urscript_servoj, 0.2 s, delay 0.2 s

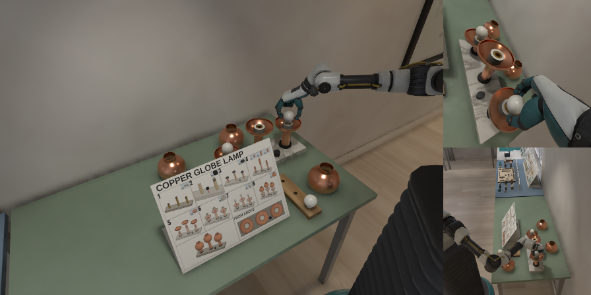R joints -5 64 90 58 -49 10, 433 -572 190, -1 0 -100, 99 -13 -1, 49, tips 15 15 125, 24 79 126, 6 79 126, -10 40 66, -22 39 60. Torso joints 454. Base. Camera 467 458 857, 19 -75 -64, -98 -21 -5
servoj([-0.0831, 1.1195, 1.5683, 1.0111, -0.8562, 0.1735])
rq_move(124)
set_thumb([0.015, 0.015, 0.125])
set_index([0.024, 0.079, 0.126])
set_middle([0.006, 0.079, 0.126])
set_ring([-0.010, 0.040, 0.066])
set_little([-0.022, 0.039, 0.060])
set_torso([0.454])
set_base([0.000, 0.000, 0.0000])

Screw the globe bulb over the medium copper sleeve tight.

servoj([0.1932, 1.0651, 1.2847, 1.4571, -1.1293, -0.7572])
set_middle([0.007, 0.079, 0.126])
set_base([0.000, 0.000, -0.0002])
